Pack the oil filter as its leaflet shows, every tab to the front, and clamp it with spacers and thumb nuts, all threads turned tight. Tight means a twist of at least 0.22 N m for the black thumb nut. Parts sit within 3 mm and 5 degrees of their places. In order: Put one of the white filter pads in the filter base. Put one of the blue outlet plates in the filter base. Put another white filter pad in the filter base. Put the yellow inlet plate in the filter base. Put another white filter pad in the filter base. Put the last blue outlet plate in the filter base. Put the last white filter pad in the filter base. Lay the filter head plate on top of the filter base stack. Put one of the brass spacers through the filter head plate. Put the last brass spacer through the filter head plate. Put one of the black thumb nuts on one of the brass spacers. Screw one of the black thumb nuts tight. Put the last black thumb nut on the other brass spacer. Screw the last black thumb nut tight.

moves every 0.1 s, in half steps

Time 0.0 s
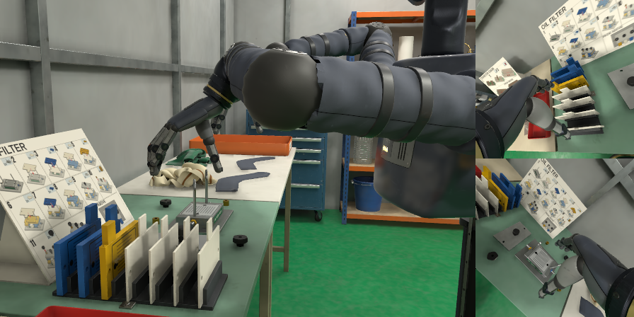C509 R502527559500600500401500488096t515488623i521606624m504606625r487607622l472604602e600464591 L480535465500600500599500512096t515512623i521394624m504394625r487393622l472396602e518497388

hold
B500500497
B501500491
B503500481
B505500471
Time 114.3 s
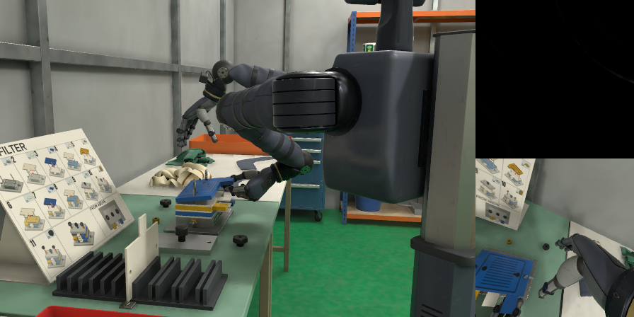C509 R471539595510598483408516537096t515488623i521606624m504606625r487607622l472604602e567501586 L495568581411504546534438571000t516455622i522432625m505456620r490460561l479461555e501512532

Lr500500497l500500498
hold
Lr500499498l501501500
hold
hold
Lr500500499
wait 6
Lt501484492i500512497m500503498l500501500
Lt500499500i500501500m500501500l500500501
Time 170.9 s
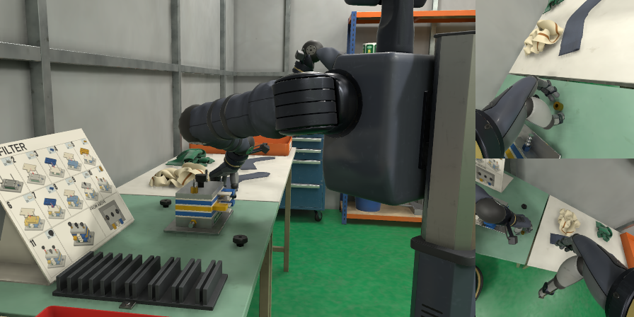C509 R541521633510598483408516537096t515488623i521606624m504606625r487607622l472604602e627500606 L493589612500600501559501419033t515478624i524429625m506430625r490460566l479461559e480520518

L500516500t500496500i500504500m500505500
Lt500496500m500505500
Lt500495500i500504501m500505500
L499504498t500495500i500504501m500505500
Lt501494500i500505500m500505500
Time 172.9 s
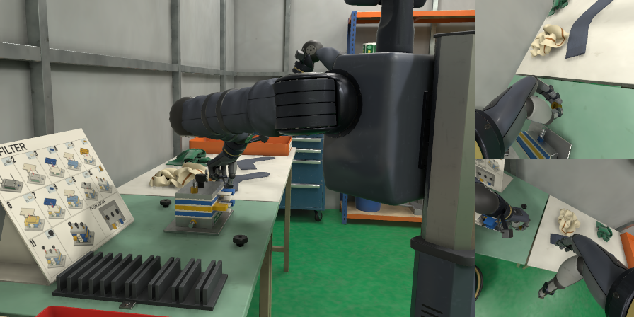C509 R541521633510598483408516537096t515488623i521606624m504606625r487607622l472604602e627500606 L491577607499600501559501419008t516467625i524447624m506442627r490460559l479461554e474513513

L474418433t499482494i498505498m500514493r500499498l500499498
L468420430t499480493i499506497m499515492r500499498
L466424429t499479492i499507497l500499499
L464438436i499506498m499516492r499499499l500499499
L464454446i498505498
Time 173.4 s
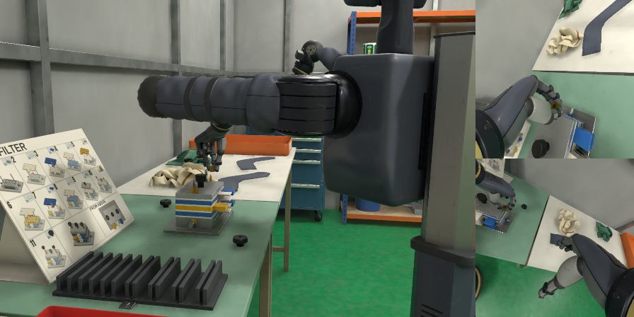C509 R541521633510598483408516537096t515488623i521606624m504606625r487607622l472604602e627501606 L483556589499600501559501420007t516467625i524448624m505442627r490459557l478459552e461502496

L472480464e482480463
L482500479t499479493m500515493r500498499e490492479
L492506491497500500500
Lt499482494i499503499m500513493
Lt499485496i500502500m500512494l500499500
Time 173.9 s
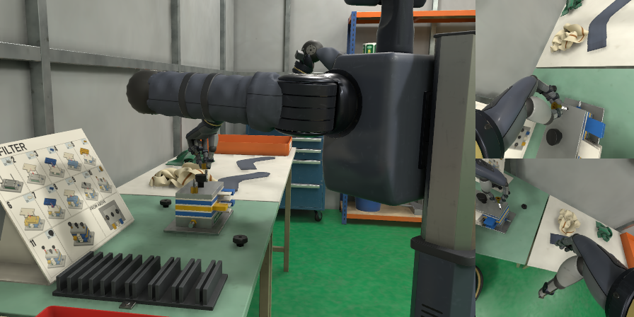C509 R541522633510598483408516537096t515488623i521606624m504606625r487607622l472604602e627500606 L478554583499600499559500420008t514468625i523448624m506441627r490457556l478459551e458500490

Lm499513493
Li500502499m499515493
hold
hold
L501502502
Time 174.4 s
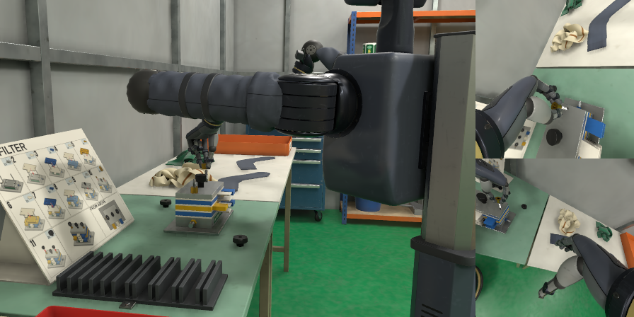C509 R541521633510598483408516537096t515488623i521606624m504606625r487607622l472604602e627500606 L478554583499600499559500420008t514468625i524448624m507441627r490457556l478458551e458500490

L504506502
L505508503498500501500
L504508502
L503510500i499500500
L500510500
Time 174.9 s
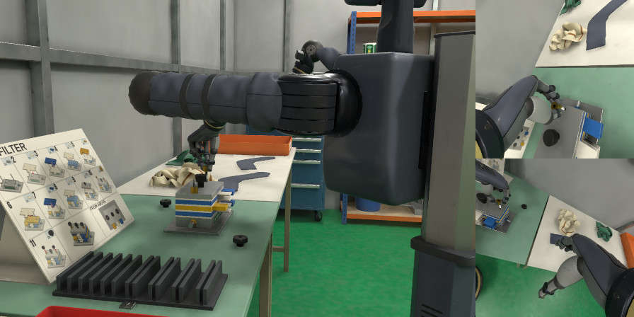C509 R541521633510598483408516537096t515488623i521606624m504606625r487607622l472604602e627500606 L479557584499600499559500420009t514468625i523448624m507441627r490457556l478458551e458501492

L500508500
L500508500
L500510500
L500512500
L499510498
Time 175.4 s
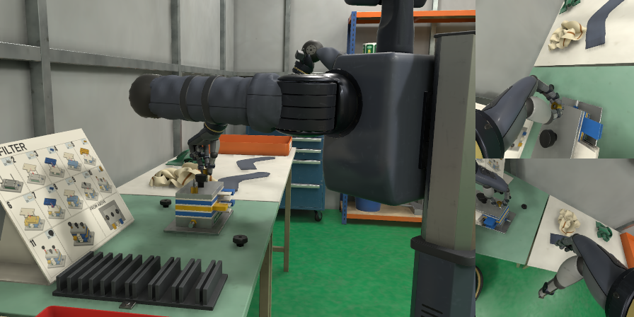C509 R541521633510598483408516537096t515488623i521606624m504606625r487607622l472604602e627500606 L479559584499600499559500420009t514468625i523448624m507441627r490457556l478458551e458503492

L499510498t501484495i500501500m498515492
L500510500
L500510500
L500510500
L500510500
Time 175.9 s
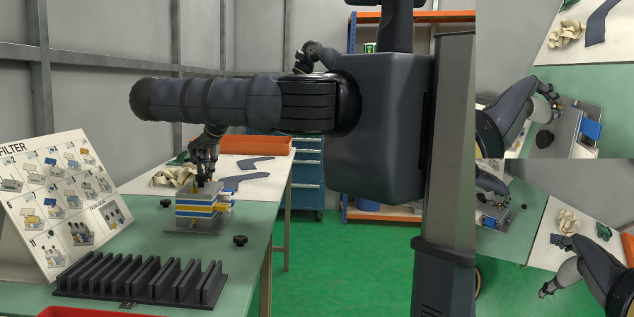C509 R541521633510598483408516537096t515488623i521606624m504606625r487607622l472604602e627500606 L479562584499600499559500420008t515468625i523447625m505442626r490457556l478458551e458504492

L500510500
L500510500
L499510498t499483494m500515492
L499508498i499502499
L500508500t499482494m500516492
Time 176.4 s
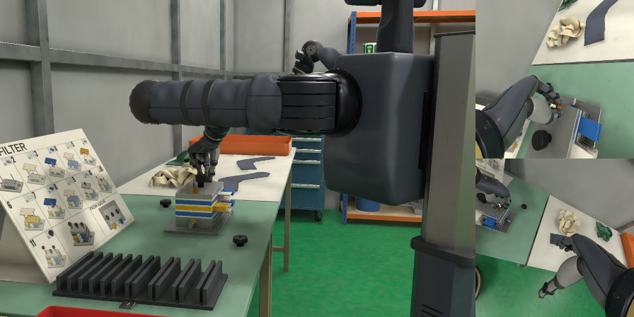C509 R541521633510598483408516537096t515488623i521606624m504606625r487607622l472604602e627500606 L479565584499600499559500420008t515468625i523447625m506442626r490457556l478458551e458506492

Lt499480494i499503499
L500500500t499478493i499504499
hold
hold
Lt500478492
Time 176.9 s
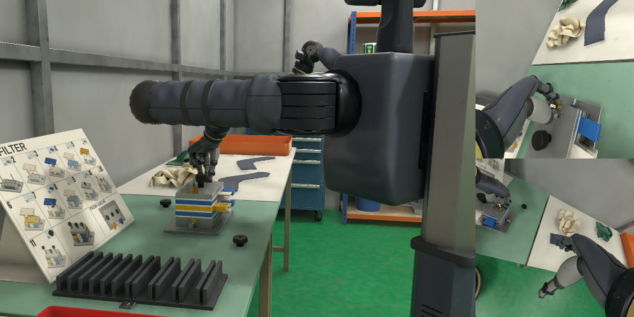C509 R541522633510598483408516537096t515488623i521606624m504606625r487607622l472604602e627500606 L479564584499600499559500420008t514468625i523448625m507442626r490457556l478458551e458506492

hold
hold
Lt500479493i500502499m499515493
Lt500490497i500501499m499507497
Lt500501500i499500500m499500500
Lt500502500i499498500m500499500
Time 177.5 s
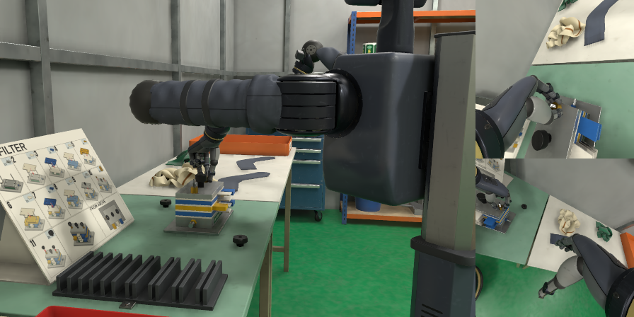C509 R541521633510598483408516537096t515488623i521606624m504606625r487607622l472604602e627500606 L479564584499600499559500420010t514469625i523447625m506440626r490457556l478458551e458506492

Lt500503500i500497500m501497500
Lt500503500i500496500m501496500
Lt500507499i501488500m500491499r500502502l500501502
Lt500508499i500485500m499490499r500502504l500501503
Lt501507499i501489501r500502507l501502505
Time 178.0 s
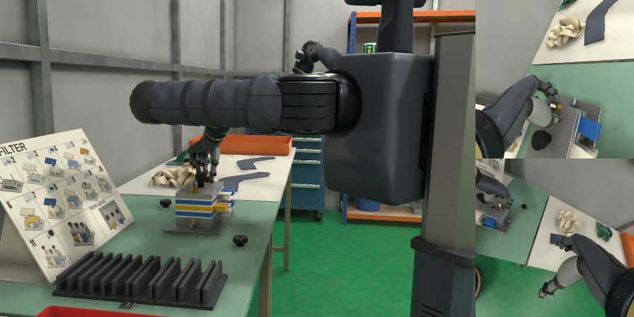C509 R541521633510598483408516537096t515488623i521606624m504606625r487607622l472604602e627500606 L479565584499600499559500420030t514477624i523433625m506431625r490459559l478459553e458506492

Lt501503500i500496501m500498500l501501503
Lt500498500m500502500r500500502l501502504
Lt500493499i500502499r500501504l501501504
Lt501485497i500505498m500505498r500500501l500501501
Lt502480495i499508498m500508497r500499498l500499498
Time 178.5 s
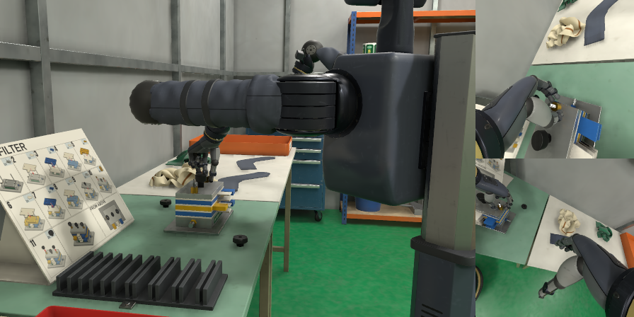C509 R541521633510598483408516537096t515488623i521606624m504606625r487607622l472604602e627500606 L479565584499600499559500420020t516469623i524435624m506433624r490460564l479461558e458506492

Lr500500497l501500497
Lt499508502i500495501m500497501r500500502l500500502
Lt498511503m500494503r500501503l500500502
Lt498513503m500494503r500500502l500500503
L500500500t499505501m500498501r500500502
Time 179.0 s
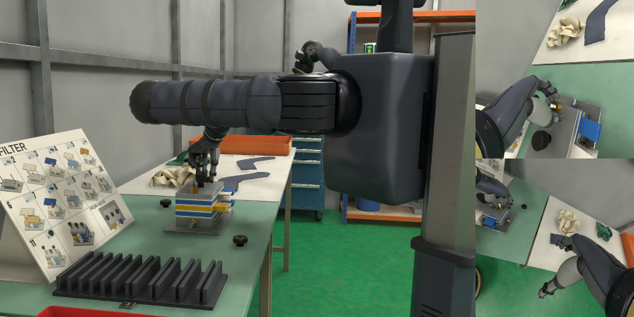C509 R541522633510598483408516537096t515488623i521606624m504606625r487607622l472604602e627500606 L479565584499600499559500420029t515476625i523432625m506431626r490460565l479461559e458506492

Lt500501500
L495488497t500508499i500492500m500492499r500500501
L480470496t500518499i500484500m500484499
L453468504502500499500t500515500i500484501m500484500
L422480514i500490500
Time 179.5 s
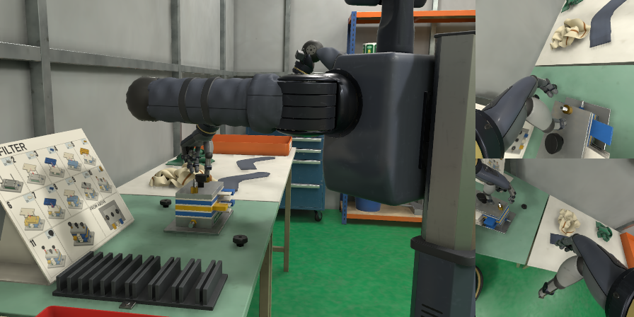C509 R541521633510598483408516537096t515488623i521606624m504606625r487607622l472604602e627500606 L472559584499600499559500420060t515491624i523416626m506416625r490460566l479461559e457504490

L404502530502500499500t500502500
L404524548e509514516
L417540560e521520543
L430546566e530528551
L447550558503500500500e534534558
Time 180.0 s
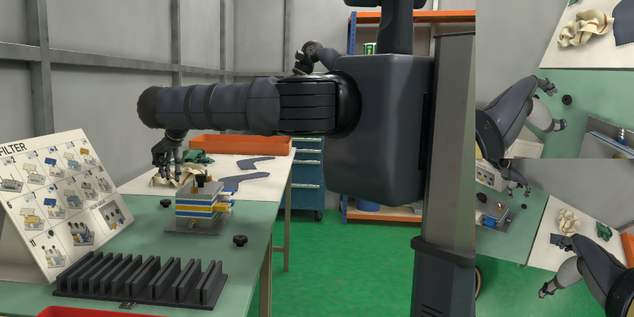C509 R541521633510598483408516537096t515488623i521606624m504606625r487607622l472604602e627501606 L449568599500600499559499420063t515492624i523414625m506414625r490460566l479461559e461509497

L463548545
L476540531
L489530518
L498518510
hold
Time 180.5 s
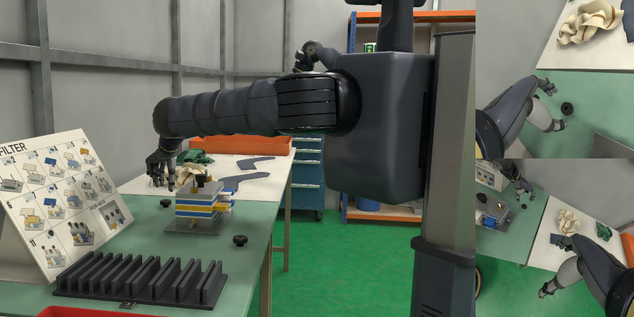C509 R541522633510598483408516537096t515488623i521606624m504606625r487607622l472604602e627500606 L444576605500600500559500420063t515492624i523414625m506414625r490460566l479461559e467515505

hold
L502502499t500498500i500502500m500501500
L501518502t500494500i500506500m500505500
L503536503
L505542503t500495500i500505500m500505500
